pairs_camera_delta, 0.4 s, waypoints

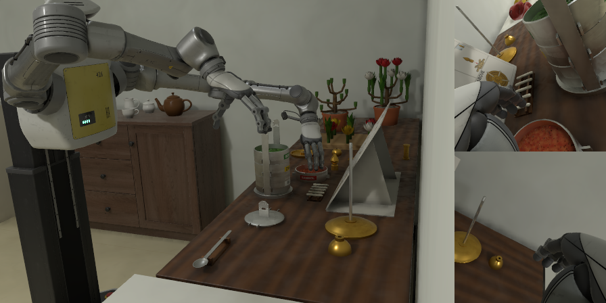R 35 -59 1134, 7 97 25, 81 10 -59, 104, tips 7 -22 127, 25 124 128, 7 124 128, -11 124 124. L 295 43 1638, 6 97 25, -3 -25 97, 104, tips 7 24 126, 25 -127 126, 6 -127 126, -12 -128 122. Base. Camera 531, -7 -97 -25

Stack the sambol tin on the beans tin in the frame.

R: position x=+0 y=+0 z=+0 thumb thumb_x=+0 thumb_y=+0 thumb_z=+0 index index_x=+0 index_y=+0 index_z=+0 middle middle_x=+0 middle_y=+0 middle_z=+0 | L: position x=+2 y=+33 z=+9 rotation rx=+0.1 ry=+0.0 rz=-0.2 thumb thumb_x=+0 thumb_y=+1 thumb_z=+0 index index_x=+0 index_y=-1 index_z=+0 | base forward=+0 left=+0 turn_left=+0.0
